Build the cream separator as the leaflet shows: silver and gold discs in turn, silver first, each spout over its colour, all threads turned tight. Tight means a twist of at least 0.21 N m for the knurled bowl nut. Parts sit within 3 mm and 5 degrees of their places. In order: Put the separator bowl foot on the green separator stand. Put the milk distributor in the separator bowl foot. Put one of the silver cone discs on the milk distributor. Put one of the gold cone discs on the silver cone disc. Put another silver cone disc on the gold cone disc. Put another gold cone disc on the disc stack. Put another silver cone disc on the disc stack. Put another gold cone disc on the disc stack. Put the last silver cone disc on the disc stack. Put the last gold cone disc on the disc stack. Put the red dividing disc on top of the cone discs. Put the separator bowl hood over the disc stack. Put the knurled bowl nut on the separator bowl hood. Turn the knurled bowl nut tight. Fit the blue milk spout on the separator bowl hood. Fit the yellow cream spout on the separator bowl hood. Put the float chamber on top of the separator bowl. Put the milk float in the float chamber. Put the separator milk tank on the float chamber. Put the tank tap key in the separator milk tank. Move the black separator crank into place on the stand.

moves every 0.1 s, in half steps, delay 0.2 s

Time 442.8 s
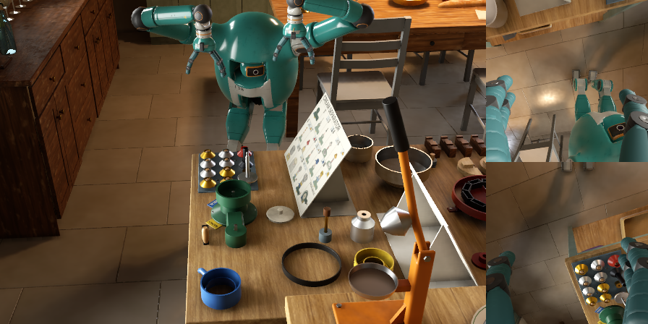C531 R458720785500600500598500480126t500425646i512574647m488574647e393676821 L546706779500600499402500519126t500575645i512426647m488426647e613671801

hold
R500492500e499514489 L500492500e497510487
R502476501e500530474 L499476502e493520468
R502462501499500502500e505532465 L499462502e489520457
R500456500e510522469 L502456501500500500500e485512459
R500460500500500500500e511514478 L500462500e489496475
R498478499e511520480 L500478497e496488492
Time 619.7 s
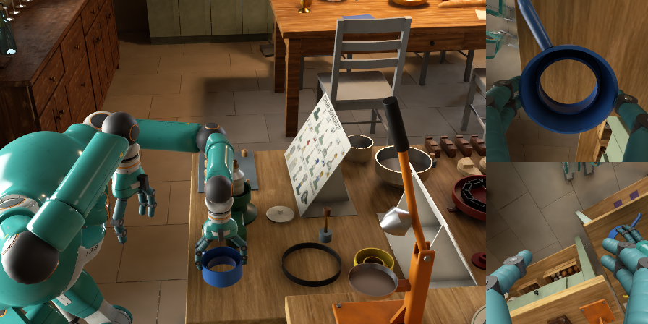C531 R436696501501600501536499593086t500447645i512551647m488551647e402669441 L481760549500600500600500510103t500562646i512442647m488442647e472707622

L510416589502490501500
L510424594502490501500
L509430599500490500500e469450588
L509440606500490500500e460446589
L508446610502490501500e455458590
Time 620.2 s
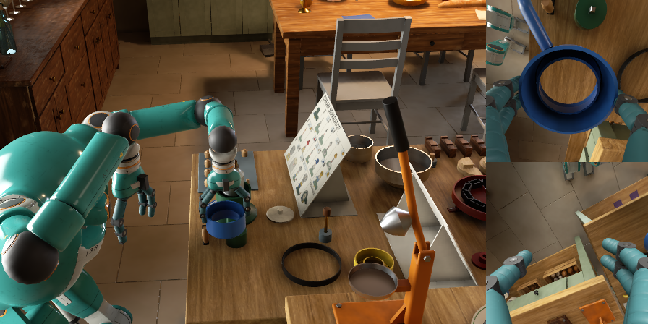C531 R436696501501600501536499593086t500447645i512551647m488551647e402670441 L483737572500600500599500517103t500562646i512442647m488442647e469694643

L508458616502490501500e450476586
L508464616500490500500e444482584
L509472619500490500500
L507480620502492501500
L507486620502494501500
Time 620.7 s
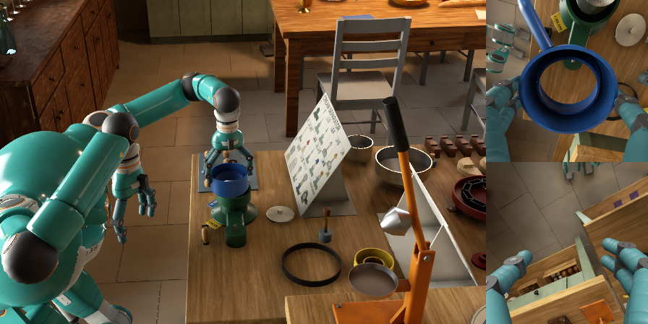C531 R436696501501600501536499593086t500447645i512551647m488551647e402669441 L485724602500600500596500526103t500562646i512442647m488442647e456685668

L507492614500494500500
L505500595
L504504573
L503508544
L502510520
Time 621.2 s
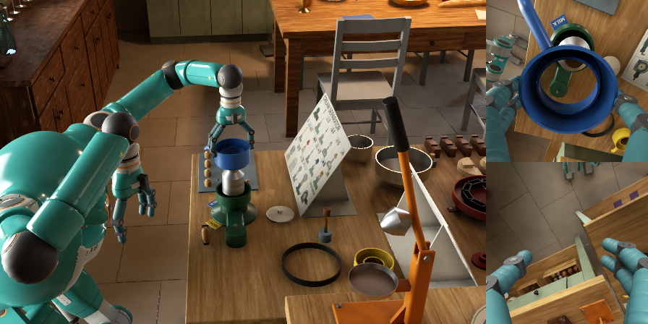C531 R436696501501600501536499593086t500447645i512551647m488551647e402669441 L487721632500600500595500532103t500562646i512442647m488442647e438683685

hold
L500502500
hold
hold
L498514499502500501500
L498530499503500503500
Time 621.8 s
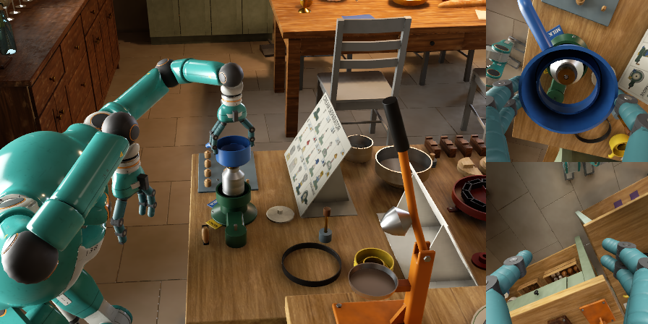C531 R436696501501600501536499593086t500447645i512551647m488551647e402669441 L487723639500600500595500532103t500562646i512442647m488442647e434683687

L498542499505500504500
L498548499
L498556499500498503500
L498562499
L500566497500500500500
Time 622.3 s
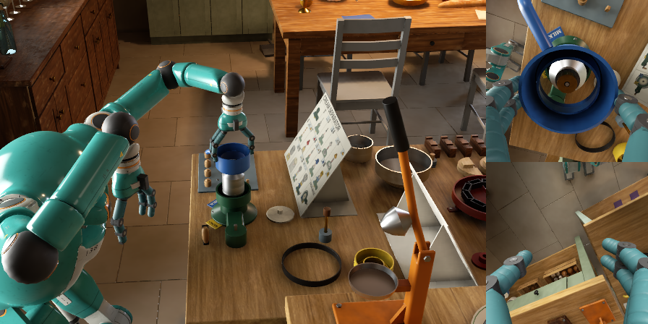C531 R436696501501600501536499593086t500447645i512551647m488551647e402669441 L487732638498600503595501532103t500562646i512442647m488442647e435684688

L498564499e503510500
L500552500e500502500
L500532500e500500500
L500514500e500502500
Le503506500
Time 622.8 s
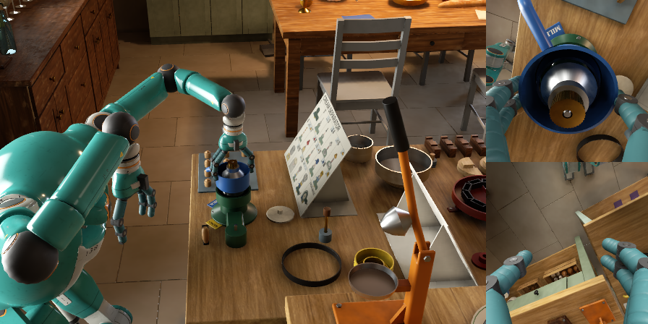C531 R436696501501600501536499593086t500447645i512551647m488551647e403670441 L486748638497600502595502532103t500562646i512442647m488442647e435687688

hold
hold
hold
hold
L500502500
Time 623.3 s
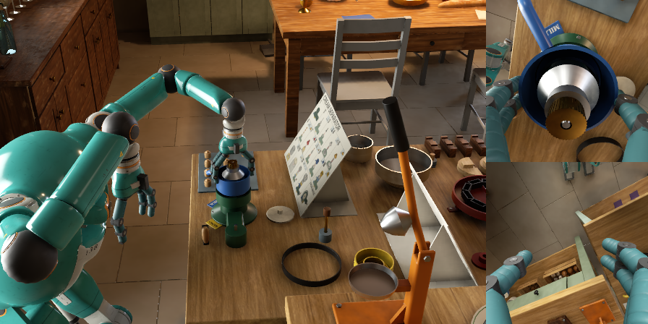C531 R436696501501600501536499593086t500447645i512551647m488551647e402669441 L486750638497600502595502532103t500562646i512442647m488442647e435688688

L500506500
L500508500
L500508500
L500508500
L498508499
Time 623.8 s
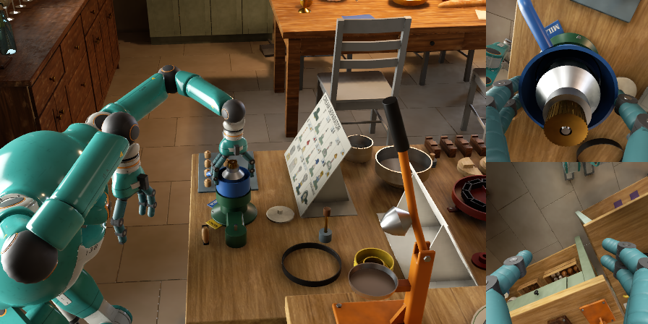C531 R436696501501600501536499593086t500447645i512551647m488551647e402669441 L487752638497600502595502532103t500562646i512442647m488442647e435688688

L498508499
L500506500
L500498500
hold
hold
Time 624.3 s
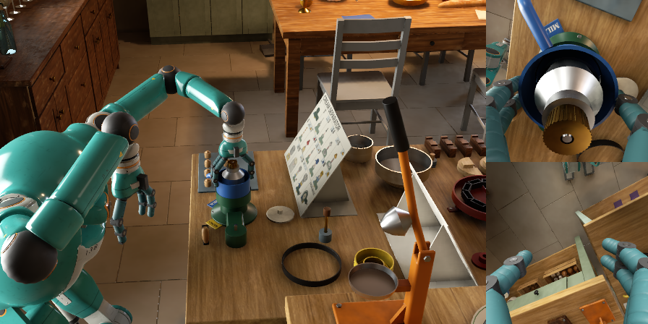C531 R435696501501600501536499593086t500447645i512551647m488551647e402669441 L486753638498600502595501532103t500562646i512442647m488442647e435689688

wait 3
L500500503
hold
L500500503
hold
hold
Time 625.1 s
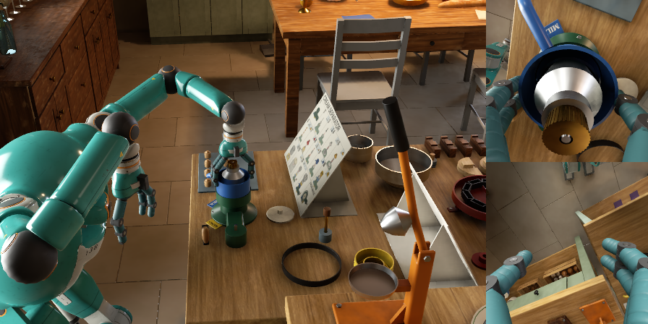C531 R436696501501600501536499593086t500447645i512551647m488551647e402669441 L486753638497600502595502532103t500562646i512442647m488442647e435689688

Lt500484502i500512501m500511501
L500498500t500495501i500504500m500504500
Lt500501500i500499500m500499500
L500494500t500502500i500498500m500498500
L500480500t500503500i500497501m500497501
L500466500t500504500i500496500m500496500
L496456492t500508500i500491500m500490500
L492448481t500507500i500491500
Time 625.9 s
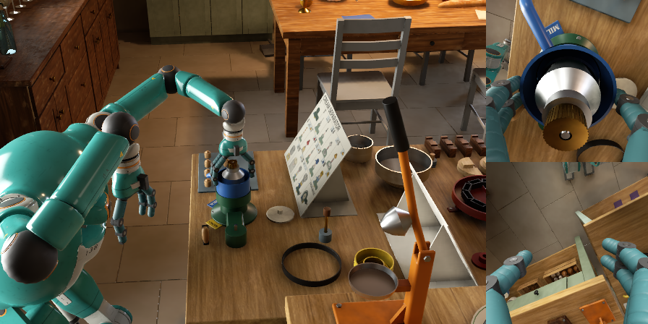C531 R436696501501600501536499593086t500447645i512551647m488551647e402669441 L486751638497600502595502532108t500564646i512439647m488439647e435688689

L482438456
L472430433500500500500i500497500
L467428418500500497500
L463428410m500499500
L460430407498500499500
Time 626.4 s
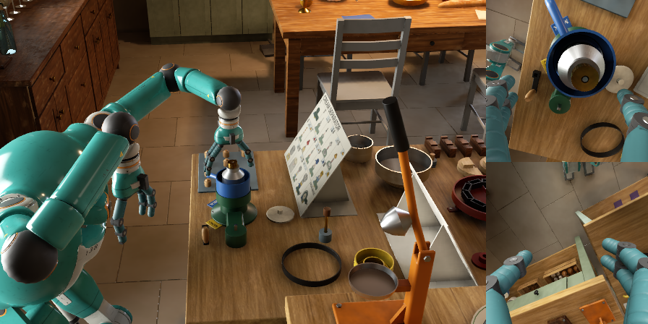C531 R436696501501600501536499593086t500447645i512551647m488551647e402669441 L483736630498600502595501532126t500573646i512428647m488429647e438686686

L460434407498500499500e553482442
L465444414e547474440
L470454426500500500500e537468442
L479466447e523470457
L488478467e512478473
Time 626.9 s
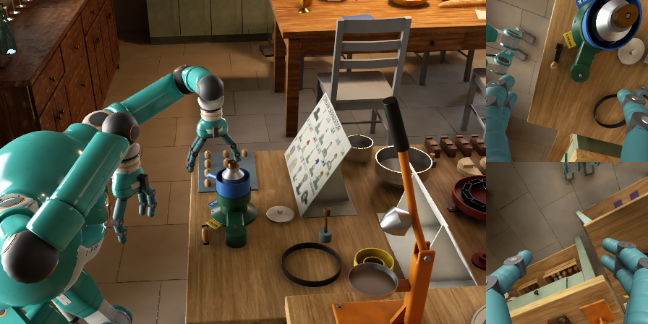C531 R436696501501600501536499593086t500447645i512551647m488551647e402669441 L473718605500600501595499532126t500573646i512428647m488428647e451682672

L496490486
L498498496
hold
hold
B500500499
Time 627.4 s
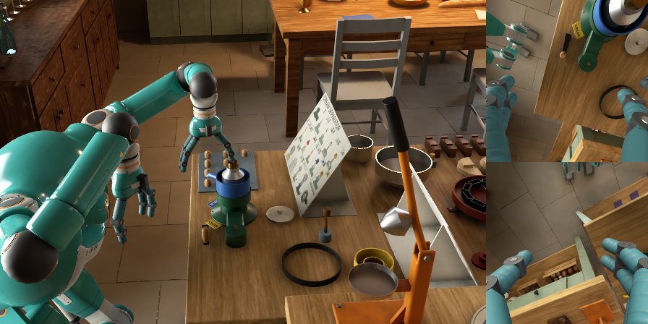C531 R436696501501600501536499593086t500447645i512551647m488551647e402669441 L470713597500600501595500533126t500573646i512428647m488428647e455677666

B502500493
B506500482
B510500468
B514500454
B518500443
B520499435
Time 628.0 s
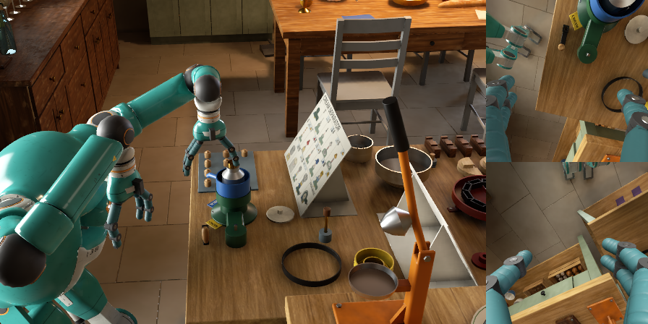C531 R434696496501600501542499591086t500447645i512551647m488551647e398669439 L474713589500600501597500526126t500573646i512428647m488428647e461677660

B522499429
B523499425
B524499423
B523499424
B522499429
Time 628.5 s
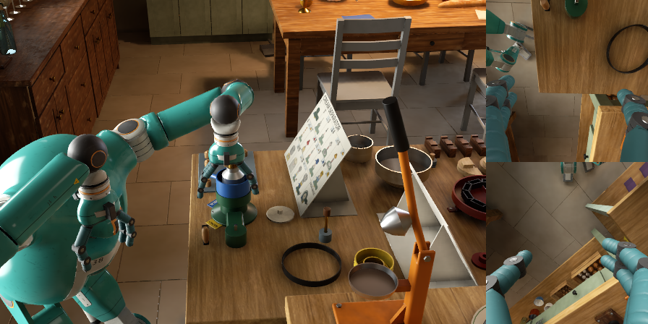C531 R424696475501600500564499577086t500447645i512551647m488551647e376669430 L487713555500600501600500501126t500573646i512428647m488428647e491677629

B520499435
B517500444
B514500455
L500500503498500499500 B510500467
L499500502 B506500480
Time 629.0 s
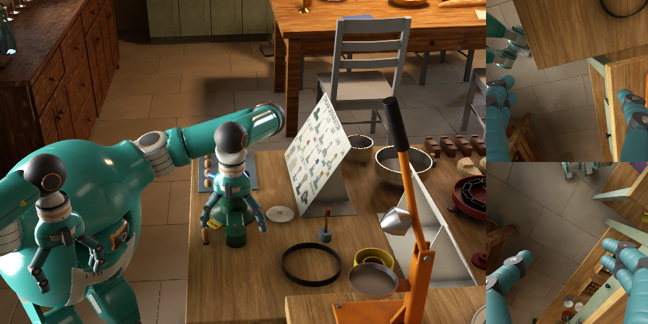C531 R410696459501600500580499559086t500447645i512551647m488551647e351669427 L490713522500600501597500477126t500573646i512428647m488428647e513677590

hold
hold
hold
hold
hold
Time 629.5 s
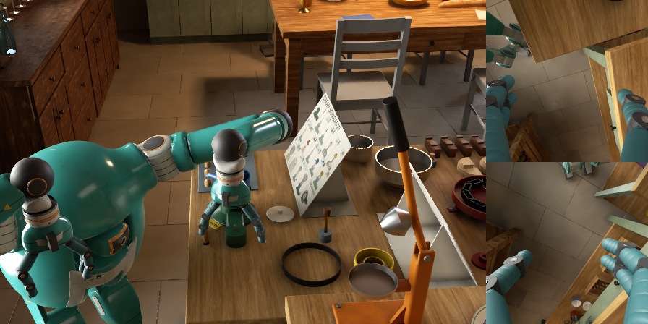C531 R406696457501600500583499555086t500447645i512551647m488551647e344669427 L490713515501600500596499472126t500573646i512428647m488428647e517677580

L515508507500502500500
L531518515501506498500
L552530525503518500500
L571540533506532499500
L588550541508548496500
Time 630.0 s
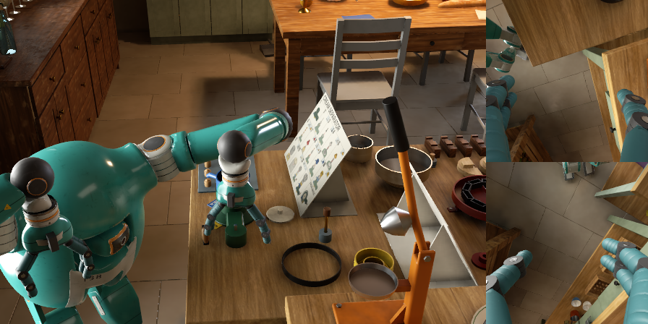C531 R406696457501600500583499555086t500447645i512551647m488551647e344669427 L494716517502600501595499468126t500573646i512428647m488428647e517678582

L596556548509562492500
L599556550510570490500
L596552548509574489500
L592550545507576488500e487502554
L592550545506578487500
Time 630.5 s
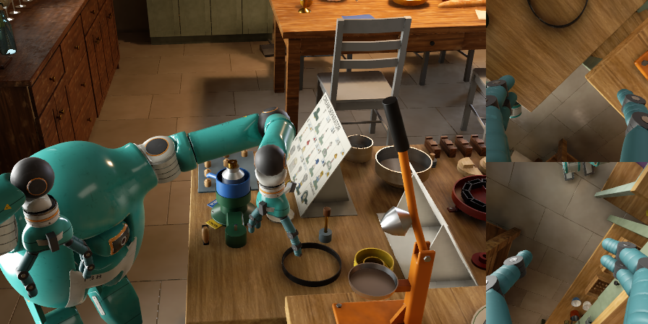C531 R406696457501600500583499555086t500447645i512551647m488551647e344669427 L518729529509599507567500426126t500573646i512428647m488428647e517685596

L591548544506578484500
L590548545503578484500
L590548545500580484500
L591548547498578483500
L596550548496576483500
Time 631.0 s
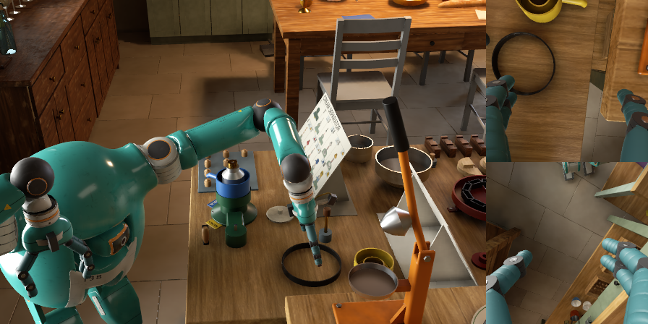C531 R406696456501600500583499555086t500447645i512551647m488551647e344669427 L543743541524597501502500400126t500573646i512428647m488428647e513685612

L596552548494574485500
L594552546493568486500
L592552545492560488500
L592550545492550491500
L591548544494540492500
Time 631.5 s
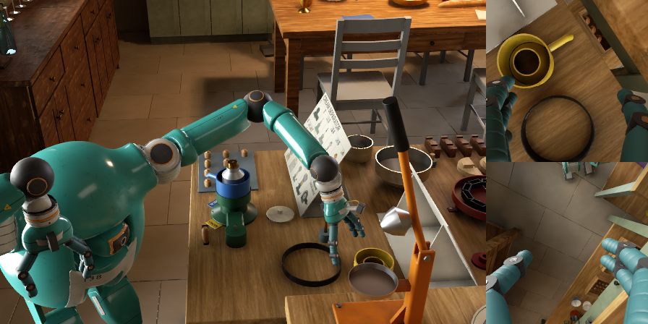C531 R406696457501600500583499555086t500447645i512551647m488551647e344669427 L568756554530593478440501420126t500573646i512428647m488428647e506683623

L576544537497526495500
L554536526498512496500
L530528514
L512522505e507506488
L502514501
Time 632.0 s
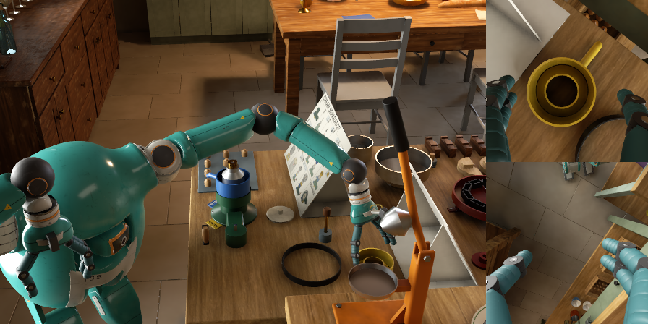C531 R406696457501600500583499555086t500447645i512551647m488551647e344669427 L588767563527591467422501438126t500573646i512428647m488428647e511691618

hold
hold
L500500500
Lt500499500
L500508500t500490500i500509500m500509500
L500516500502498501500t500488500i500511500m500511500
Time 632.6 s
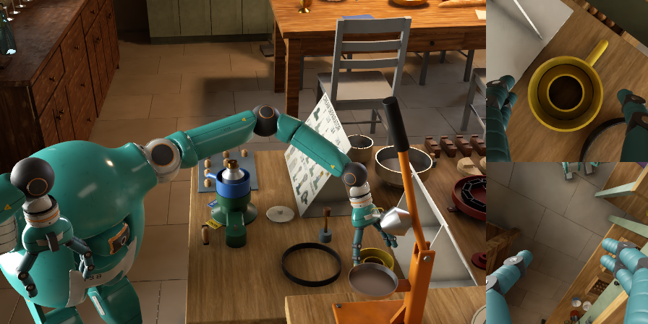C531 R406696457501600500583499555086t500447645i512551647m488551647e344669427 L588770564527591467422501438126t500573646i512428647m488428647e512692617

L499528502502496501500t500489499i500510499m500510499
L500536503501496498500t500493499i500509499m500509499
L499534502501496498500t500495499i500508499m500500499
L499524502t500504500i500504499m500498500
L499518502t500498502i500504501m500505501
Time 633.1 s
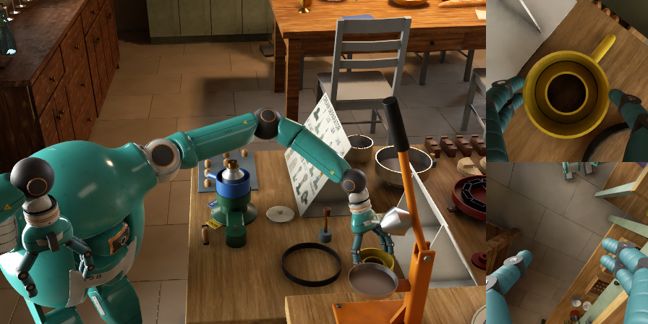C531 R406696457501600500583499555086t500447645i512551647m488551647e344669427 L588776564528591469423502436105t500562645i512441647m488439646e512694616

Lt500489503i500511502m500512502
Lt500479503i500516502m500519502
Lt500479503i500516502
Lt500477501i500519501m500518500
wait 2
Lm500518501
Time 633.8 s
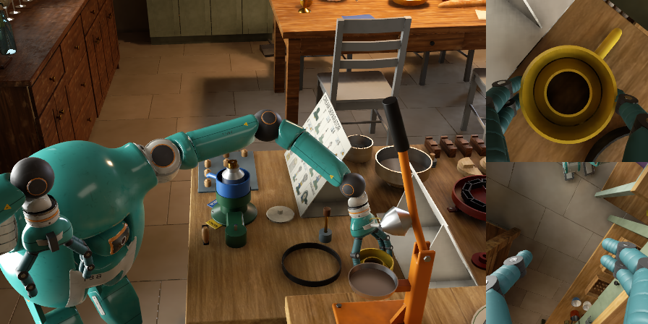C531 R406696457501600500583499555086t500447645i512551647m488551647e344669427 L588778564528591469424502436103t500562646i512442646m488442647e513695615

L498490499
L498478499
L490466497500502500500
L477460494500504500500
L455448489500514500500
L433432484499524502500
L418420479499536502500
